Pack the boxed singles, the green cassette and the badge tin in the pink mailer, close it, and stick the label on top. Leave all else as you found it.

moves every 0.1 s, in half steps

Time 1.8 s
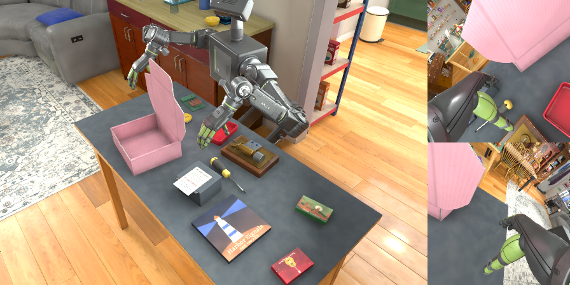C540 R421693579500600500413500451096t515488623i521606624m504606625r487607622l472604602e419669661 L500700487500600500587500549096t515512623i521394624m504394625r487393622l472396602e580697506

R500498503 L500498503
R500496503 L500494503
R500488503e501490499 L500488503e500492500
R501478501e501480499 L501478501e500482500
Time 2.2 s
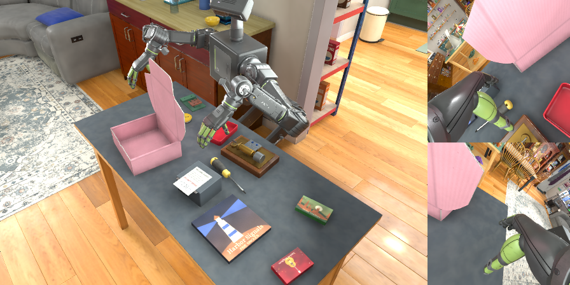C540 R421692579500600500413500451096t515488623i521606624m504606625r487607622l472604602e419668661 L500699487500600500587500549096t515512623i521394624m504394625r487393622l472396602e580696506

R501468501e500470497 L501468501e500472500
R500462503e499464499 L500458503e500464500
R500454503e500456500 L500452503e500454500
R500450503e501454499 L500450503e501450499
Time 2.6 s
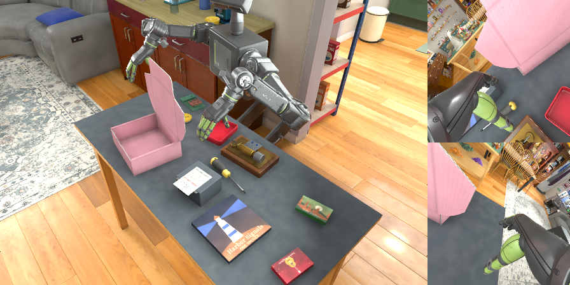C540 R421683579500600500413500451096t515488623i521606624m504606625r487607622l472604602e419660661 L500690487500600500587500549096t515512623i521394624m504394625r487393622l472396602e580688506

R500452503e501458499 L500452503e501454499
R503460503e500464497 L500460503e500464500
R501462501e499462499 L500460503e499466501
R500456503e500456500 L500454503e500460500
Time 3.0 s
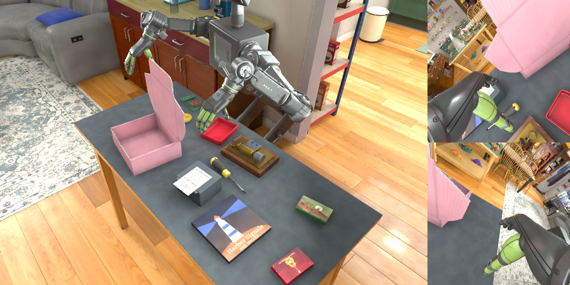C540 R421674579500600500413500451096t515488623i521606624m504606625r487607622l472604602e420652661 L500681487500600500587500549096t515512623i521394624m504394625r487393622l472396602e580679506

R500456503e500458500 L500456503e500460500
R500460503e500462500 L500460503e499466501
R500456503e501458499 L500454503e500460500
R502458504e500460500 L500458503e500462500
